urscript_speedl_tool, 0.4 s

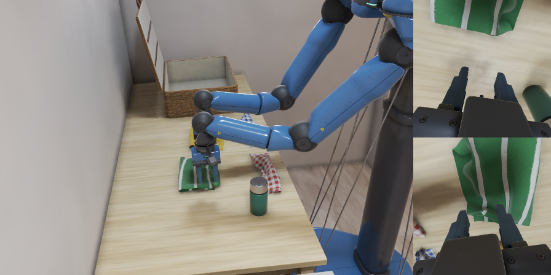R -48 824 1259, 0 100 0, -100 0 -9, 46. L -46 824 1088, 1 100 0, 100 -1 9, 44. Base. Camera 926, -3 52 86, 100 6 0

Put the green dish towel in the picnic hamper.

speedl(in_tool([0.000, 0.000, 0.000, 0.00, 0.00, 0.00]), a=5) # right
rq_move(131) # right
speedl(in_tool([-0.001, 0.001, 0.000, 0.00, 0.00, 0.00]), a=5) # left
rq_move(137) # left
set_base([0.052, -0.042, -0.004])
